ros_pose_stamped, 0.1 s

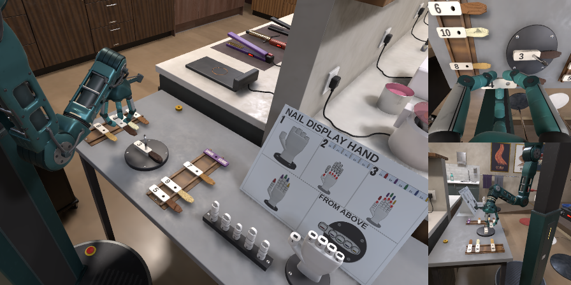R 105 336 120, 0 0 -100, 47 -88 0, 22, tips 0 -15 153, 13 8 154, -24 14 154. Base. Camera 495 -368 701, -8 75 -66, 98 17 8
pose: {position: {x: 0.1050, y: 0.3362, z: 0.1200}, orientation: {x: -0.970, y: -0.242, z: 0.002, w: 0.001}}
gripper: {position: 0.0219}
thumb: {thumb_x: 0.0000, thumb_y: -0.0147, thumb_z: 0.1531}
index: {index_x: 0.0131, index_y: 0.0076, index_z: 0.1539}
middle: {middle_x: -0.0241, middle_y: 0.0139, middle_z: 0.1539}
base: {forward: 0.0000, left: 0.0000, turn_left: 0.000}

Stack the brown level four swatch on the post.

pose: {position: {x: 0.1565, y: 0.3280, z: 0.1169}, orientation: {x: -0.970, y: -0.242, z: -0.001, w: -0.002}}
gripper: {position: 0.0071}
thumb: {thumb_x: 0.0000, thumb_y: -0.0102, thumb_z: 0.1513}
index: {index_x: 0.0109, index_y: 0.0064, index_z: 0.1530}
middle: {middle_x: -0.0069, middle_y: 0.0034, middle_z: 0.1461}
